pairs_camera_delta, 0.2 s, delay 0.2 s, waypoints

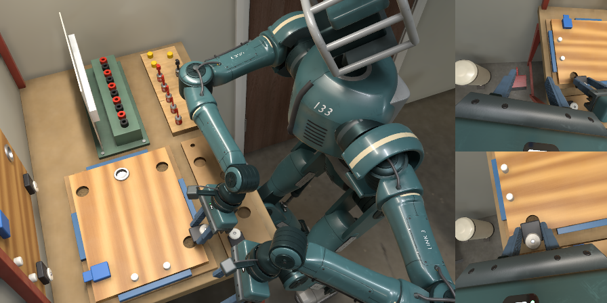R -71 197 1125, -49 65 57, -36 -75 55, 39. L -14 286 947, -59 54 60, -10 -79 61, 60. Base. Camera 1079, 0 -60 -80

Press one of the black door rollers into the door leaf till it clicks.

R: position x=-24 y=+12 z=+8 rotation rx=+0.0 ry=+0.0 rz=-0.1 grip=-9 | L: position x=+0 y=+0 z=+0 | base forward=+0 left=+0 turn_left=+0.0
